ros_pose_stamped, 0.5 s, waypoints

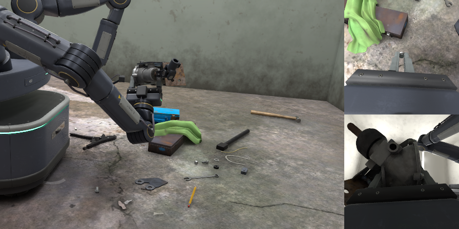R 528 41 394, -1 67 74, -98 15 -16, 77. L 428 272 157, 59 10 -80, -7 -98 -17, 11. Camera 612 -1168 612, 1 96 -28, 100 2 9
right_pose: {position: {x: 0.5281, y: 0.0413, z: 0.3944}, orientation: {x: -0.286, y: 0.221, z: 0.585, w: 0.726}}
right_gripper: {position: 0.0772}
left_pose: {position: {x: 0.4285, y: 0.2718, z: 0.1573}, orientation: {x: -0.948, y: 0.057, z: -0.305, w: 0.070}}
left_gripper: {position: 0.0107}

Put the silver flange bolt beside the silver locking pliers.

right_pose: {position: {x: 0.5278, y: 0.0435, z: 0.3995}, orientation: {x: -0.295, y: 0.212, z: 0.581, w: 0.728}}
right_gripper: {position: 0.0674}
left_pose: {position: {x: 0.4276, y: 0.2997, z: 0.0606}, orientation: {x: -0.934, y: -0.055, z: -0.351, w: 0.022}}
left_gripper: {position: 0.0000}
